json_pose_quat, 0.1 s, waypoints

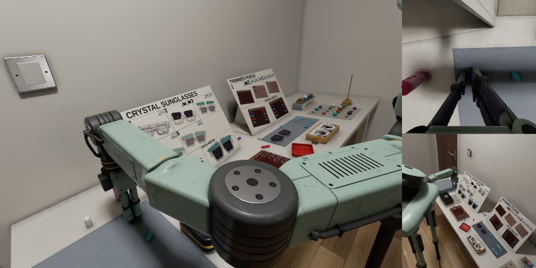R 843 -96 18, 0 0 -100, -69 73 0, 10. Base. Camera 595 309 401, 8 -92 -39, -99 -4 -10
{"arm": {"position": [0.843, -0.096, 0.018], "rotation": [0.000, 0.369, -0.929, -0.001], "gripper": 0.010}, "base": [0.000, 0.000, 0.000]}

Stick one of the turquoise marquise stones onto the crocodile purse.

{"arm": {"position": [0.837, -0.098, 0.053], "rotation": [-0.001, 0.378, -0.926, 0.003], "gripper": 0.008}}
